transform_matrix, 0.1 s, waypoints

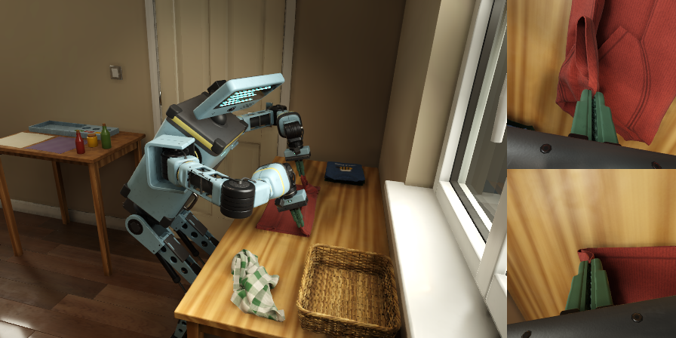R 517 -131 822, 41 0 -91, -91 -2 -41, 2. L 466 230 878, 27 0 -96, -96 1 -27, 2. Base. Camera 641 -1340 1508, -23 90 -37, 97 26 3
right matrix: 0.017 -0.914 0.406 0.517 -1.000 -0.017 0.002 -0.131 0.005 -0.406 -0.914 0.822; gripper: 0.002
left matrix: -0.010 -0.963 0.270 0.466 -1.000 0.009 -0.005 0.230 0.002 -0.270 -0.963 0.878; gripper: 0.002
base: 0.000 0.000 0.000

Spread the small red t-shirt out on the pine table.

right matrix: 0.017 -0.905 0.426 0.514 -1.000 -0.018 0.001 -0.131 0.006 -0.426 -0.905 0.820; gripper: 0.000
left matrix: -0.010 -0.965 0.260 0.456 -1.000 0.009 -0.005 0.229 0.002 -0.260 -0.966 0.871; gripper: 0.000
